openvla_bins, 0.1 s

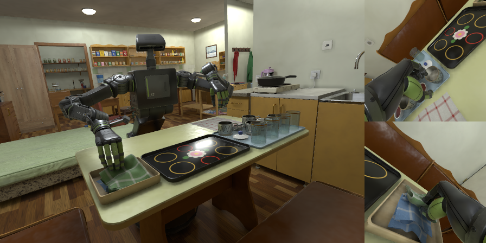R -206 144 633, 29 95 -13, 49 -27 -83, 0, tips 15 32 124, 21 47 125, 4 47 125, -13 47 122, -28 49 109. L 193 -91 1057, 7 97 24, -38 -20 90, 43, tips 15 -18 124, 21 -76 126, 4 -76 125, -13 -76 121, -28 -78 109. Base. Camera 328, -7 -97 -23

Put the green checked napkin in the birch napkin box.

126 129 132 128 128 128 0 128 128 128 128 128 128 128 128 128 128 128 128 128 128 128 128 128 128 128 128 128 114 128 128 128 128 128 128 128 128 128 128 128 128 128 128 128 128 128 128
